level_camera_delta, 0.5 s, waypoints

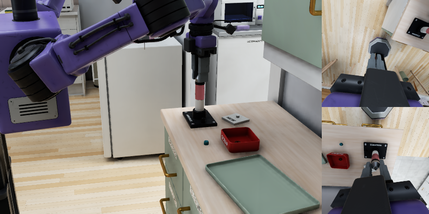R 108 328 1084, 0 100 0, -40 0 92, 26. L -59 251 1271, 0 100 0, 29 0 -96, 5. Base. Camera 467, -1 36 93, 100 2 0

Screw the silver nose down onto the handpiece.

R499500500500651500474 L501500500500500500495 B500500500
